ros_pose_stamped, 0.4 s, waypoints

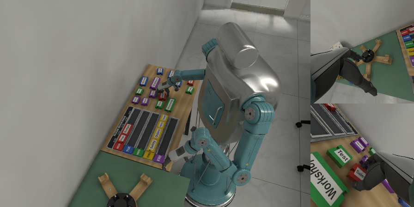R 240 -476 23, 0 0 -100, 91 -41 0, 35, tips 15 12 124, 15 81 125, 7 43 75. L 402 237 323, 0 0 -100, -100 0 0, 96, tips 15 12 123, 21 -106 124, 4 -106 125. Base. Camera 655 804 1450, -18 -64 -75, -96 29 -2
right_pose: {position: {x: 0.2402, y: -0.4761, z: 0.0232}, orientation: {x: -0.840, y: -0.542, z: -0.001, w: 0.001}}
right_gripper: {position: 0.0350}
right_thumb: {thumb_x: 0.0145, thumb_y: 0.0120, thumb_z: 0.1245}
right_index: {index_x: 0.0149, index_y: 0.0806, index_z: 0.1253}
right_middle: {middle_x: 0.0065, middle_y: 0.0434, middle_z: 0.0745}
left_pose: {position: {x: 0.4021, y: 0.2370, z: 0.3226}, orientation: {x: 0.707, y: -0.707, z: 0.000, w: 0.000}}
left_gripper: {position: 0.0960}
left_thumb: {thumb_x: 0.0152, thumb_y: 0.0120, thumb_z: 0.1231}
left_index: {index_x: 0.0212, index_y: -0.1057, index_z: 0.1242}
left_middle: {middle_x: 0.0041, middle_y: -0.1062, middle_z: 0.1253}
base: {forward: 0.0000, left: 0.0000, turn_left: 0.000}

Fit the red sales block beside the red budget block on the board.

right_pose: {position: {x: 0.2404, y: -0.4762, z: 0.0179}, orientation: {x: -0.840, y: -0.543, z: -0.001, w: 0.000}}
right_gripper: {position: 0.0305}
right_thumb: {thumb_x: 0.0145, thumb_y: 0.0170, thumb_z: 0.1245}
right_index: {index_x: 0.0149, index_y: 0.0756, index_z: 0.1253}
right_middle: {middle_x: 0.0066, middle_y: 0.0437, middle_z: 0.0728}
left_pose: {position: {x: 0.4025, y: 0.2368, z: 0.3232}, orientation: {x: 0.707, y: -0.707, z: 0.000, w: 0.000}}
base: {forward: 0.0005, left: -0.0003, turn_left: 0.001}
